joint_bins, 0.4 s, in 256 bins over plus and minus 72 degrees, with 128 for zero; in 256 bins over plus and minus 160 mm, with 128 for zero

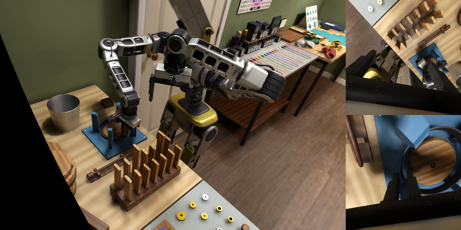R joints 90 10 -109 96 -94 77 -109, 390 -7 63, 3 -11 -99, 28 -95 11, 16. L joints 142 50 -110 105 -53 102 -81, 360 220 392, 0 0 -100, 71 -71 0, 110. Torso joints 466. Base. Camera 812 711 864, -55 -56 -62, -78 61 14

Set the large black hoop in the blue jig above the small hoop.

136 138 133 131 135 134 118 65 128 128 128 128 128 128 128 255 128 128 128 128
